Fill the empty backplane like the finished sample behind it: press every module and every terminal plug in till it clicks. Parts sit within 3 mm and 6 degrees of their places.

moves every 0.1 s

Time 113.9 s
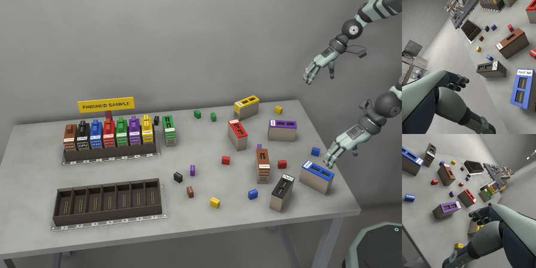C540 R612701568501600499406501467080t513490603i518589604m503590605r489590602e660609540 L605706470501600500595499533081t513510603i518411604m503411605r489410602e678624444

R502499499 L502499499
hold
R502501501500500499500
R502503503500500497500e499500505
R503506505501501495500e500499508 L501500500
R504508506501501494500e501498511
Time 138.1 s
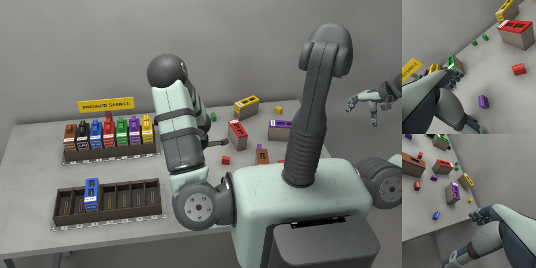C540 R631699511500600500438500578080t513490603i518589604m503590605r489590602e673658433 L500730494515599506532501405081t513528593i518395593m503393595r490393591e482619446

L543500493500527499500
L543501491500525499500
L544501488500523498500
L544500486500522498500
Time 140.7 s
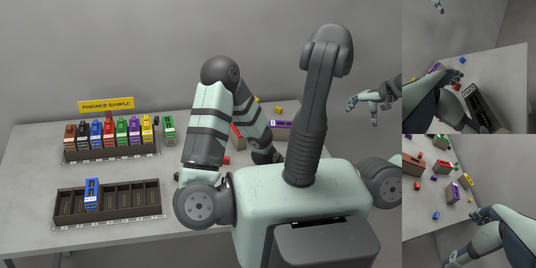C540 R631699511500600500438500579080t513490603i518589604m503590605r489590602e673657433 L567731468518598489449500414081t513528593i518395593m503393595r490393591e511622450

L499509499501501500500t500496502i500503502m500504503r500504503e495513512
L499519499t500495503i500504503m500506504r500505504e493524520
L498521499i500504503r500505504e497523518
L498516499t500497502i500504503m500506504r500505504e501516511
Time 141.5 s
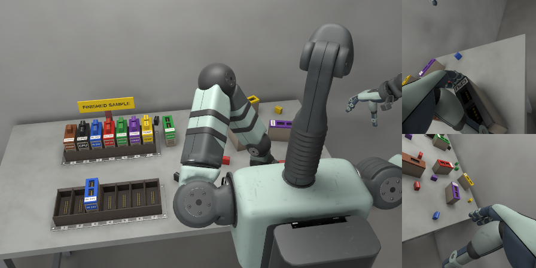C540 R631699511500600500438500579080t513490603i518589604m503590605r489590602e673658433 L567739468518598490448500415081t513521598i518402599m503404602r490404599e510631456

Lt500496502i500506503m500505502
Lt500499500i500501500m500505502
L500500499t500495502i500503501m500501500r500501500
Lt500484505i500510503m500504500r500502501
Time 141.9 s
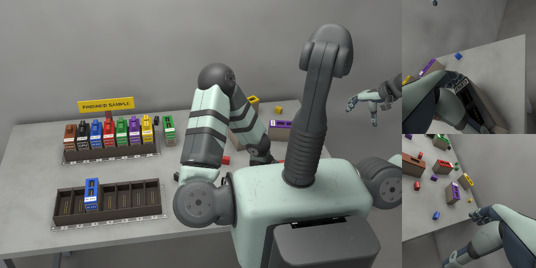C540 R630699511500600500438500578080t513490603i518589604m503590605r489590602e673658433 L567739468518598490448501415081t513519598i518405601m503407604r490404599e510631456

Lt501473507i500516505m500508501r500503501
Lt501472506i500518505m500511502r500503501
Lt500472505i499519505m500513502r500503501
hold
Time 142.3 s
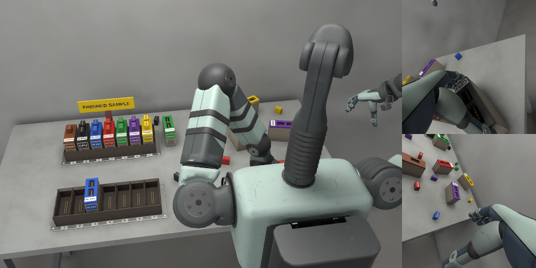C540 R631699511500600500438500579080t513490603i518589604m503590605r489590602e673658433 L567739468518598490448501415081t513515600i518406601m503407604r490406599e510631456

L498498499
L493489499500503500500
L485478499500506501500
L467472498500513501500
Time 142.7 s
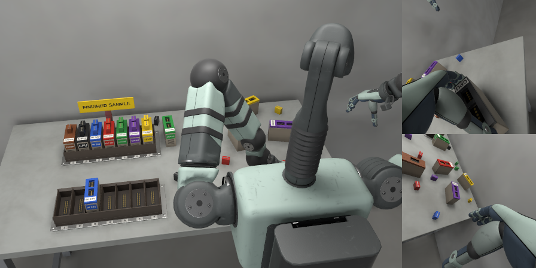C540 R631700511500600500438500578080t513490603i518589604m503590605r489590602e673658433 L563734468516598488443500418081t514514601i517406601m503407604r489406599e505628455

L450472497500521500500t498474504i500520505r501503501
L440478497500525499500
L437485497500527500500
L437490496500528500500t497475504m501514502
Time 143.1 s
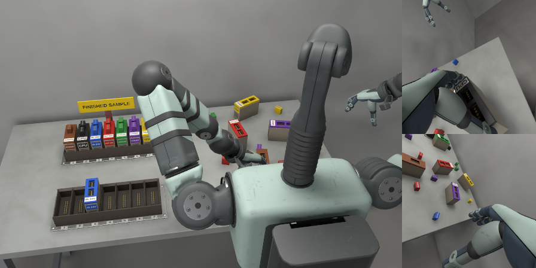C540 R630699511500600500438500578080t513490603i518589604m503590605r489590602e673657433 L538726467512598483417500444081t514514601i518405601m503406604r490406599e473624447

L439490496500528500500
L438491496500527501500
L437491496500527501500
L436491497500527501500t497476504r500504502
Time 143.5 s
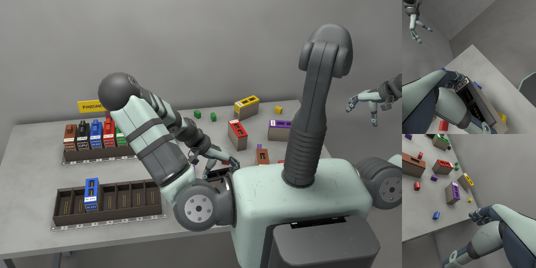C540 R631699510500600500438500579080t513490603i518589604m503590605r489590602e673658433 L513722465505598480402501479081t513515601i518406601m504406604r490406599e456624434

L435491497500528501500
L435491497500528501500
L436491497500527501500r500506502
L436491497500527502500
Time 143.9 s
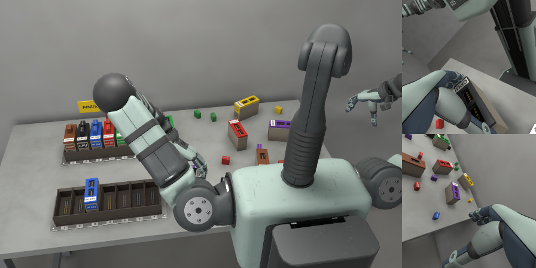C540 R630699511500600500438500579080t513490603i518589604m503590605r489590602e673658433 L486719464498598481402502518081t513515601i518406601m504407604r490406600e455622430

L436491496499527502500
L437491496499527502500
L436491497500528502500
L436490497500528502500
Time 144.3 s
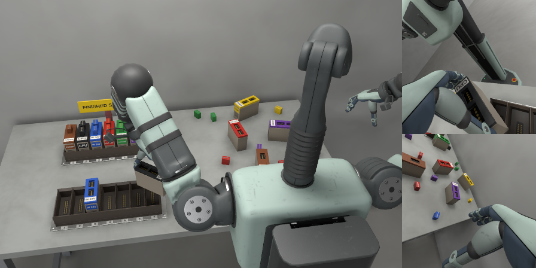C540 R630699511500600500438500579080t513490603i518589604m503590605r489590602e673658433 L460715463490598483416501555081t513515601i518406601m504407604r490406600e463620436

L436490497500527502500
L436491497500527502500
L436491496500528502500t498477504i499521505r501506502
L436490496500528502500e510527528
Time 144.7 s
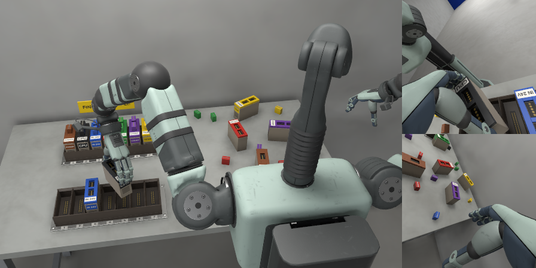C540 R630699511500600500438500579080t513490603i518589604m503590605r489590602e673658433 L433712461484598488443501582081t513515601i518406601m504407604r490406600e472624447

L436490497501528501500e499532525
L435493496501528501500e489536520
L439498496500527501500e481537513
L455507496500520501500e482534509
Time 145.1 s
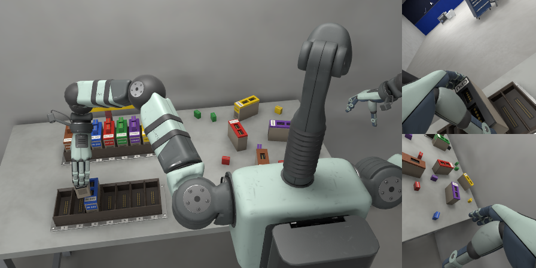C540 R630699511500600500438500579080t513490603i518589604m503590605r489590602e673658433 L407710460480598495478500598081t513515601i518406601m504407604r490406600e468638454

L473513497500512500500e487526506
L488511498500506500500e493516503
hold
Lt498478504
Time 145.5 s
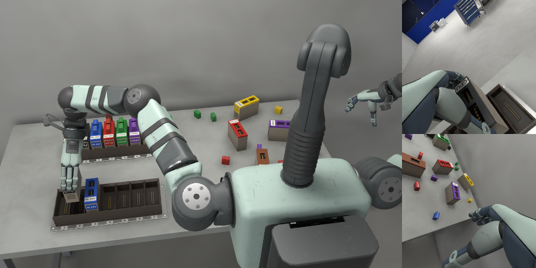C540 R630699511500600500438500578080t513490603i518589604m503590605r489590602e673658433 L403714460480598497486500599081t513515601i518406601m504407604r490406600e465646456

hold
hold
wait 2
L501500498
Lt498479504m500514502r500507502
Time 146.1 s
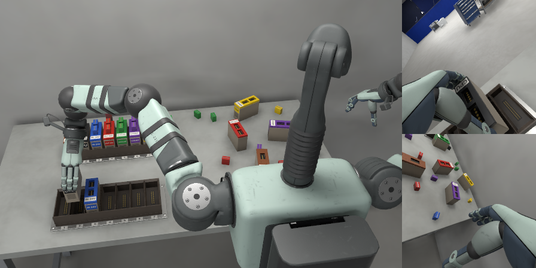C540 R630699511500600500438500578080t513490603i518589604m503590605r489590602e673658433 L403714460480598497486500599081t513515601i518406601m504407604r490406600e465646456

L501499498
hold
hold
L501502499499500502500
L502507500497501504500
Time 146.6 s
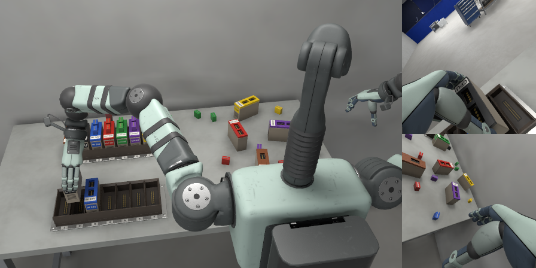C540 R630699510500600500438500578080t513490603i518589604m503590605r489590602e673658433 L403715460478597496486501599081t513516601i518406601m503407604r489407600e466646457

L502517500e502521509
L502526499t497480504i499521505r501506502e495526506
L500526498
L499520498500500500500
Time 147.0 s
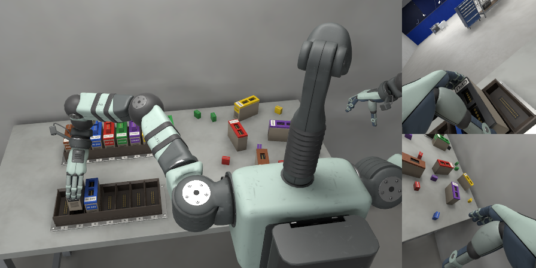C540 R630699511500600500438500579080t513490603i518589604m503590605r489590602e673658433 L403725460476597494487503599081t513516601i517407601m503408604r490407600e466655460

L500515498
L501512498
L501507499
hold
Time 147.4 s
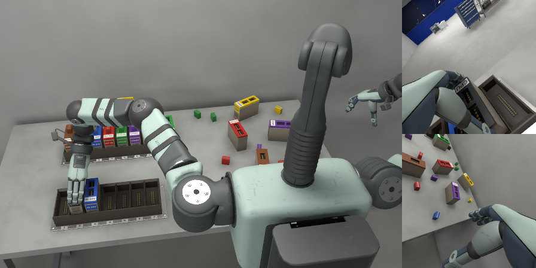C540 R630699511500600500438500579080t513490603i518589604m503590605r489590602e673658433 L403729460476597494487503599081t512516601i517407602m503408604r490407600e465658460

hold
hold
L500505499
L500510499
L500514499
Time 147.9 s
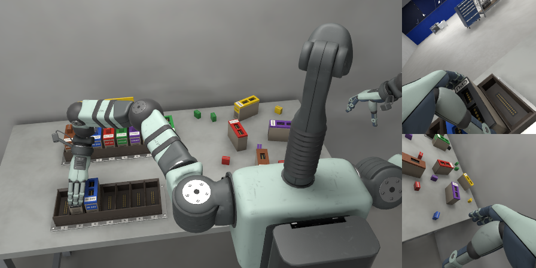C540 R631699510500600500438500578080t513490603i518589604m503590605r489590602e673658433 L403731460476597494487503599081t512516601i518407601m503408604r490407600e465660460

L499515499
L499516499
L499519499
hold
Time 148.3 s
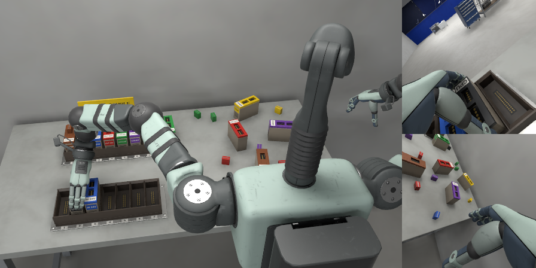C540 R631699510500600500438500579080t513490603i518589604m503590605r489590602e673658433 L403735460475597494487503599081t514516600i518407601m503408604r490407600e464662460

L499510499
Lt500470505i499518505m500510501r500504501
hold
Lt499478504i499514504m500508501r500503501
L499505499t499494502i499506502m500503501r500502501
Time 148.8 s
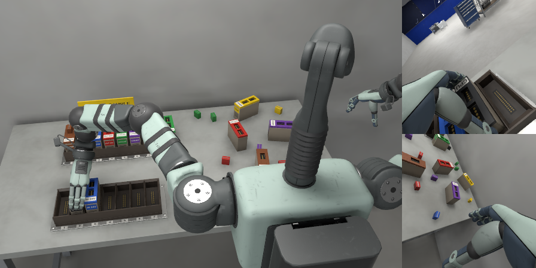C540 R631700510500600500438500579080t513490603i518589604m503590605r489590602e673657433 L403735460475597494487503599081t515514601i519405601m504406603r490406600e464663460

L499501499t499502499i500502500m500501500r500501500
L499500498i500502500m500501500r500501500
Lt499502499i500501501m500501500r500501500
L500499499t500502499i500501500m500500499r500499500
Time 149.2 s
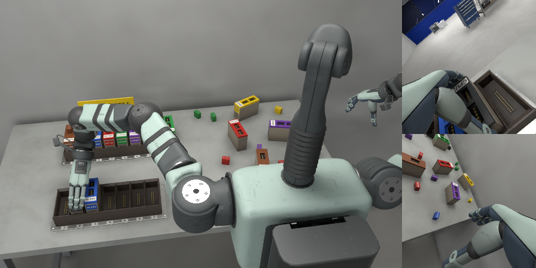C540 R630699511500600500438500578080t513490603i518589604m503590605r489590602e673658433 L403735460476597495487502599081t514517600i518404600m503405603r490405599e465662460

Lt500503498i500498499m500498498r501497498
Lt502507495i500494495m500492494r501493495
L500496498t500509494i499489492m500487491r500490493
L500484498t498507495m500490493
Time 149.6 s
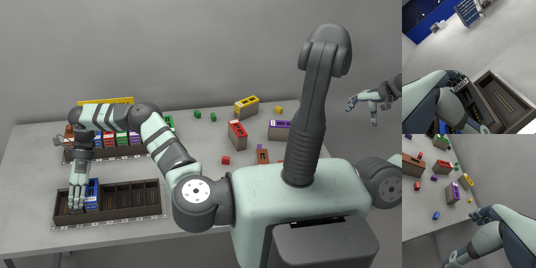C540 R630699511500600500438500579080t513490603i518589604m503590605r489590602e673658433 L403734460476597494487503599081t515524596i518398596m503398597r490398595e465662460

L500471498t498503497i500496497m500496497
L500459498i500501501
L501454498
L501456498i500501501
